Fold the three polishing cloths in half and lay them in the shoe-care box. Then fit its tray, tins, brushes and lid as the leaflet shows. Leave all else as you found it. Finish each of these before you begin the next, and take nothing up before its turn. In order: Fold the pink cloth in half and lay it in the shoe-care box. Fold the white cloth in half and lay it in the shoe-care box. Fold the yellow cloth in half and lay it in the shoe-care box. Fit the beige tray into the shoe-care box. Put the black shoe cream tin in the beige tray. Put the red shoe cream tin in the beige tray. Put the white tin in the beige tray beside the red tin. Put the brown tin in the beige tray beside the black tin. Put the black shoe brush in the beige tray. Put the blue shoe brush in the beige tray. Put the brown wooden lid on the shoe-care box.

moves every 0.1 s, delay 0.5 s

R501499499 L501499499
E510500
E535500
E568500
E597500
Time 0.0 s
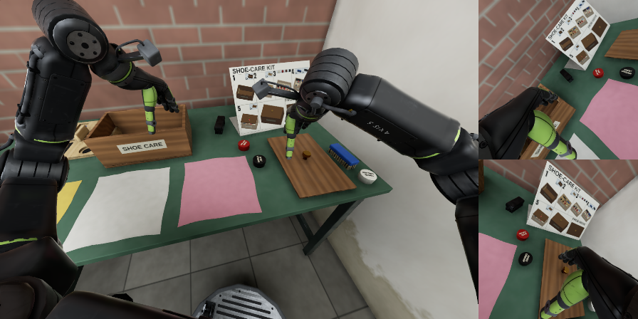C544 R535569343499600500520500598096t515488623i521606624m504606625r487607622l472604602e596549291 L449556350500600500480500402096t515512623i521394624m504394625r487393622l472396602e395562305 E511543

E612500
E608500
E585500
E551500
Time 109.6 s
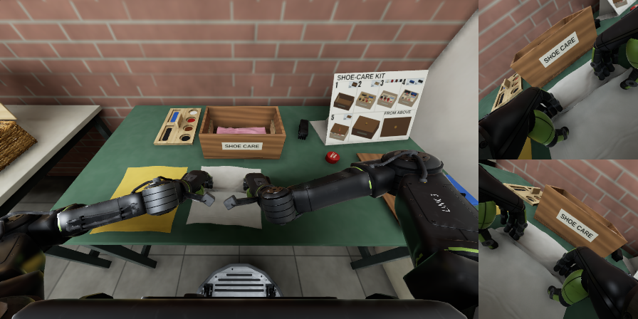C549 R508627322485598512491487599029t515524624i521569625m504568625r487567622l472570609e592573303 L472627322516598508482511402032t515476624i521430625m504428625r488433622l472430609e385590273 E500549

R500501502504500500500t500505500i500495500m500495500r500498500l500498500e485469514 L500502503503500500500i500502499m500501499l500504500
R500502503503501500500t500505500e482465515 L501502504503499500500
R501502505502501500500t501504499i500499500m501500500r500498500l500498500e481469511 L501502504t500495499
R502502504t501507498i500498499m500499499r500496500l500496500e487480506 L500502502502500500500m500501500r500501500
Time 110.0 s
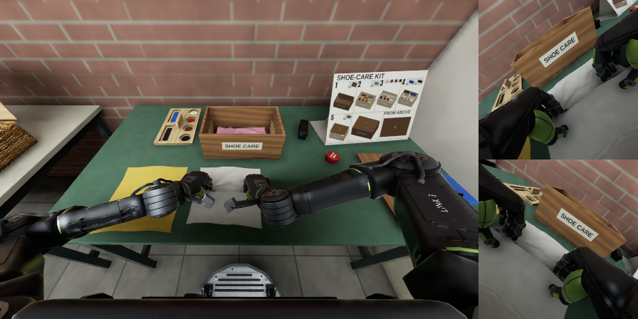C549 R508628322485598514491485598023t515527624i521565625m504565625r487564622l472566609e591573304 L472628322516598510482513402023t515473625i521435625m504434625r488436622l473434609e385591273 E500549

Rt501508498r500495500l500495500
R501501501501500500500
Rt500503500
Li500501500
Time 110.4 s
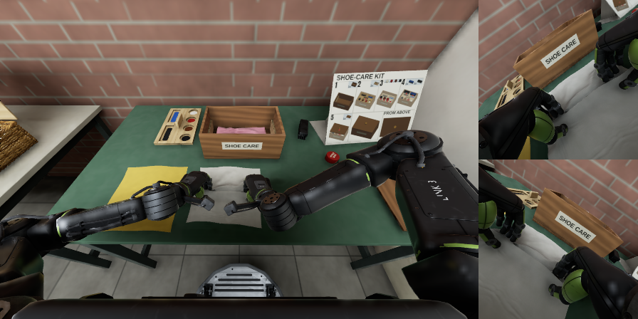C549 R507627322484597519492480598018t514528625i521561625m504561625r487560622l472562609e586561309 L472628323517598514483517403019t515471624i521438625m504436625r488441622l473439609e385591272 E500549

hold
hold
Ll500501500
R501500501
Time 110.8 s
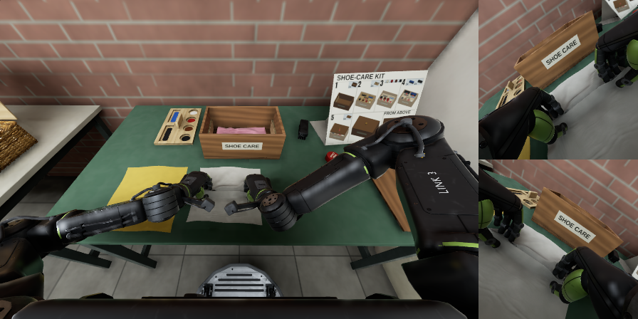C549 R508628323484597520492479597010t515534623i521559624m504560625r487556622l472558609e584556310 L472628323517597515483518403017t515469624i521438625m504437625r488441622l473439609e385592272 E500549

Rm500499500 Lt500497499
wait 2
L501501501
hold
R501500502501500500500e494493502 L501501502
R501500504e491488504 L501501504501500500500t500498500
R500501505501500500500e489488503 L500501505
R500501504501501500500e488487504 L500501505501500500500
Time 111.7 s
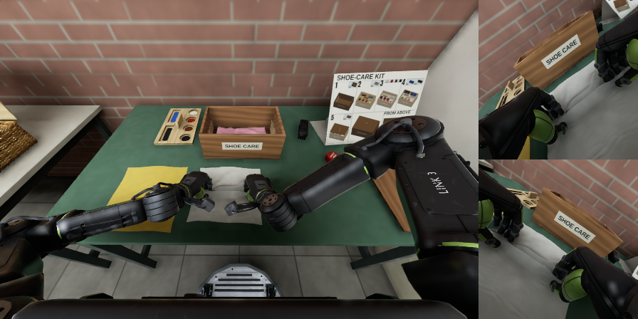C549 R508628323484597520492479597009t516535623i521559624m504559625r487555622l472557609e584556310 L472628323517597515483518403015t516468623i521439625m504437625r488441622l473440609e385592271 E500549

R501501504502501500500e487486504 L500501505501499500500
R501501505e489487503 L501502506502499500500
R501501505e493493501 L501501505m500501500r500501500
R501501505 L500501505t499501501i500502501m500504501
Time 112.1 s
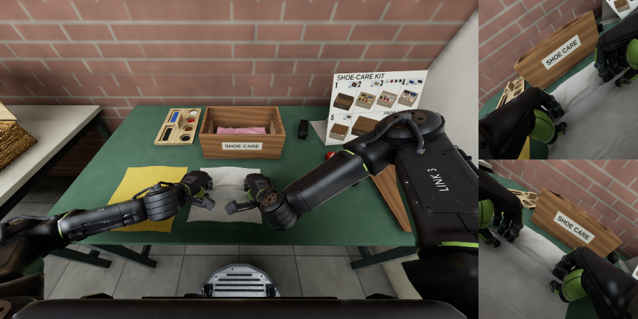C549 R508628324484596521492478597009t515535623i521559624m504559625r487555622l472557609e582553311 L472628324517597516483519403015t515468624i521439625m504437625r488441622l473440609e385592272 E500549

R501501504 L500502504
L500502503500500500500i500503500m500504500
R501501502 Lt500495499i500501499m500501499r500503500l500503500
L500503502t500497500i500501500m500502500r500501500l500502500
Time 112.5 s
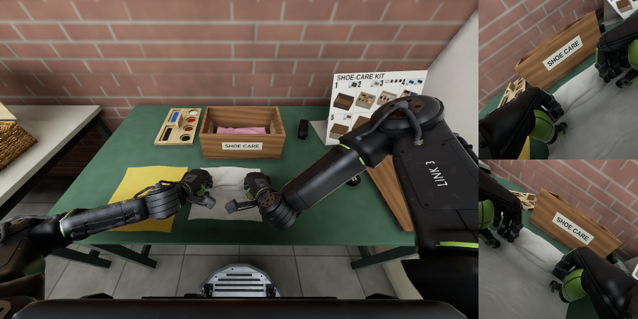C549 R508628326484596523493476597010t516534623i521559624m504559625r487555622l472557609e578547312 L472628326517597518483520404015t515468624i521439625m504437625r488442622l473440609e386592272 E500549

Lt500496499m500501500r500504500l500504500
Lt500493499i500501500
Lt500497499m500501500r500498500l500499500
Rt500504499i500498500m500499500 Lt500494499i500502500r500501499l500501500
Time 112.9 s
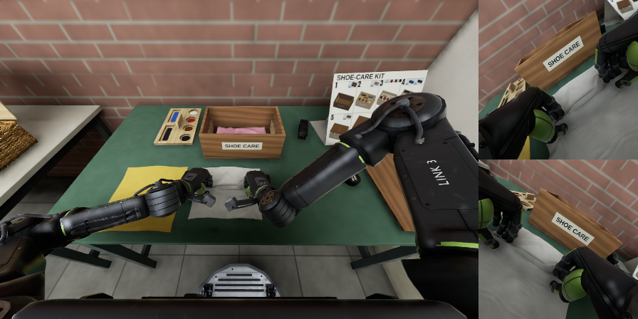C549 R508628327484596523493476597010t516534623i521559624m504559625r487555622l472557609e577546312 L472627327517597517483520404014t515470625i521442625m504441625r488442622l473440609e386592273 E500549

R501501502t501510497i500495499m500498499 L500502502t500488497i500504499m500503499
R501501503t501514496i500493498m500497499 L500501503t501482494i499507497m500504498
Rm500497499r500499500l501499500 Lt501484494i499508497m500504498r500502500l500502500
R500499499t500507498i500496499m500497500 Lt501489496m500503499r500502500
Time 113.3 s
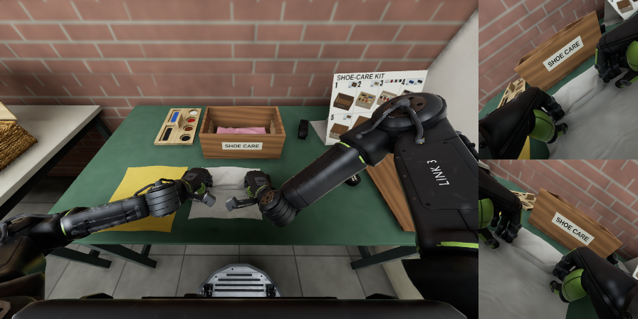C549 R508628327484596523493476597010t516534623i521559624m504559625r487555622l472557609e577546312 L472627327517597517483520403011t516469625i521442625m504442625r488446622l472444609e386592273 E500549

Ri499495499r500498500l500498500
Rt501506498m500498500
Ri499494498m500498500r500498500l500498500 Lt501488496m500503499r500501500l500501500
Rt501507498l500498500
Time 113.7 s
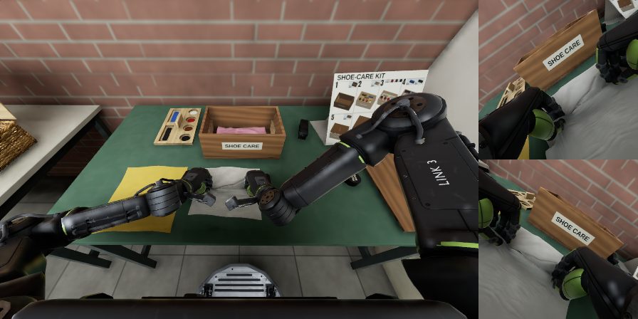C549 R508628327484596523493476597000t516544621i521555624m504557624r487555622l472557609e577546312 L472628328517597517483520403000t515460622i521445624m504445624r488447621l472445609e386592272 E500549

Ri500493498m501498500r500498499 Li500508497
Lr500501500l501501500
Rt501507497i500492497m500498499r500498500l500499500 Lm501503499
Rt501508497m500498499l500498500
Ri499492497
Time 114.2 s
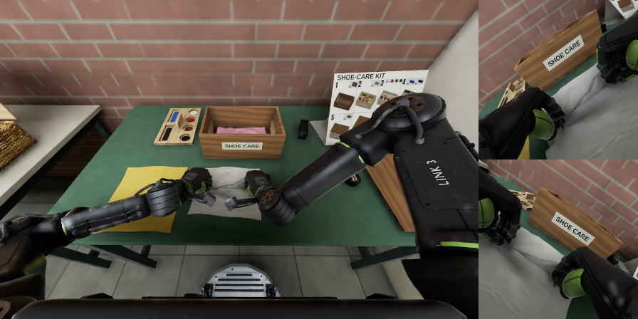C549 R508628327484596523493476597000t516545621i520555624m504553624r487552622l472554609e577546312 L472628328517597518483520404000t515459623i520445625m504446624r488449621l472447609e386592272 E500549

hold
hold
R501498498
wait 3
R501498500 L501498499
R501496499 L501496499
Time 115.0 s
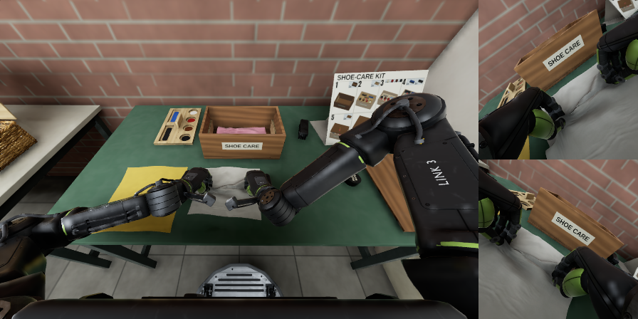C549 R508628327484596523493476597000t515546622i521554625m504552624r487550622l472552609e577546312 L472628328517597518483520404000t516459623i521445625m504446625r488450621l473448609e386592272 E500549

R500495499 L501494499
R500494499m500498499 L501493499
R500493499 L500492499
R501492499t500497503i500497501m500498502r500497500l501497500 L500492499
R501492499r500501500l501501500 L501492499
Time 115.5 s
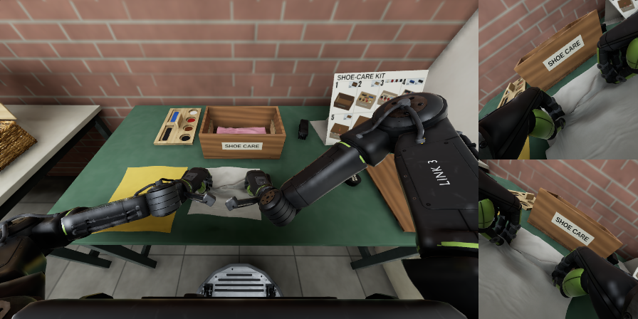C549 R508628327484596523493476597000t515546622i521554625m504552624r487550622l472551609e578546312 L472628327517597517483520404000t516459623i521445625m504446625r488450621l473448609e386592272 E500549

R500493499t500499502i500496500 L501493499
R500495500t500506498i500494498m500498499 L501495499
Rt501510496i500492497m500497498
Rt501513495i499491497m500497498
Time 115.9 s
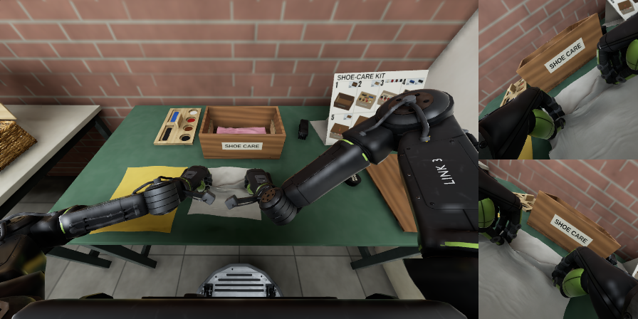C549 R508625327484596523493476597000t515545622i521554625m504552624r487550622l472551609e578544311 L472625327517597518483520404000t516459623i521445625m504446625r488450621l473448609e386591273 E500549

R501499499t502515494i499490496m500496498
hold
Rt502512495m500497498
Rt502513495
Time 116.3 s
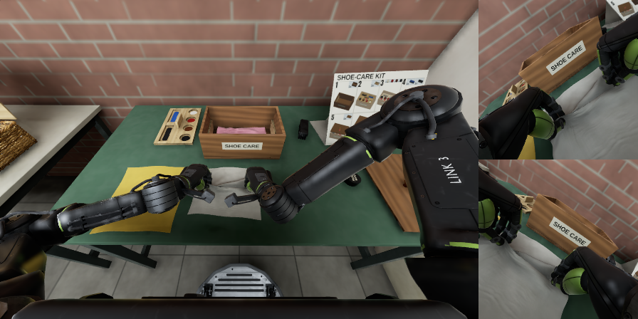C549 R508623327484596523493476597000t515543624i521553626m504550626r487551622l473552609e578542311 L472623327517597518483520404000t516459623i521445625m504446625r488450621l473448609e386590274 E500549

Rt502514495m501497498
Rt502515494i499489496m501496498
Rt502514494
Rt502513495i499489496
Rt502511495i498490496m500497498
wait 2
Rt502515494i499489495m500496498
hold
R501497499t502511496i500492497m500498499r500501500l499502500 L500497500
R501494499t501502499i500497498m500501500r500503500l499503500 L500494500
R500492499t501484501i500512501m500514501r500514500l499514500 L501492499
R500492497t500489501i500506500m500508501r500507500l500506500 L501491499
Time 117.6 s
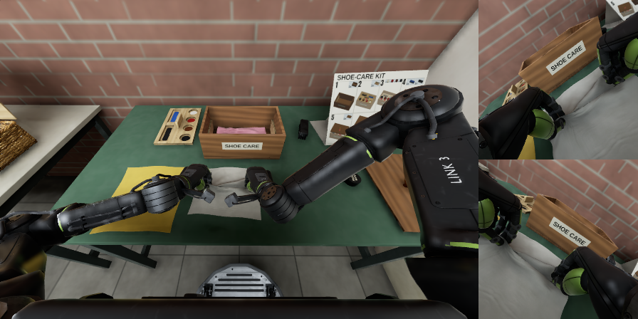C549 R508623327484596523493476597000t514545623i520552626m504550624r487551622l473552609e578542311 L472623327517597518483520404000t516459623i521445625m504446625r488450621l473448609e386590274 E500549

R500493497t500484501i500512500m500514500r500508499l501512500 L501491499
R501494498t500483500i500514499m500514500r500509500l501514500 L501491499
Rm500514500r500510500 L501491499
R501498498r500511500l500508499 L500492499
Rt500497500i500503500 L500494499
